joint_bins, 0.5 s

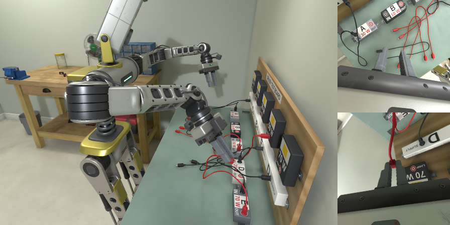R joints 119 50 -121 113 60 -74 -87, 532 -277 1089, 61 -29 -74, 42 91 -1, 12. L joints 88 82 -78 98 -76 77 -30, 452 390 1083, 31 -31 -90, -72 -70 0, 27. Torso joints 465. Base. Camera 491 -785 1474, -22 87 -44, 97 24 -3

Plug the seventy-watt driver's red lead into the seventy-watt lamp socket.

114 124 127 69 152 206 24 0 128 128 128 128 128 129 128 62 127 128 128 128
